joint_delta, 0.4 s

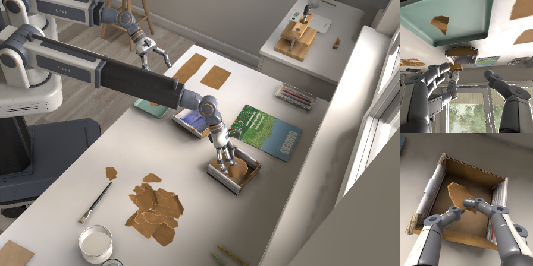R joints 29 84 265 -23 -51 105, 728 -633 790, 34 -53 -78, -62 -75 24, 15, tips 0 -7 145, 12 2 141, -12 49 147. L joints -24 87 8 39 -43 -146, 555 -170 884, 47 -68 -57, 85 51 9, 68, tips 0 42 146, 12 -38 147, -12 -49 147. Torso joints 538. Camera 252 -1340 1881, 27 60 -75, 95 -28 12

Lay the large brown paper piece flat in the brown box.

R500500500500500500528t500480501i500518506m500500500 L500500500500500500501t500500500i500500500m500500500
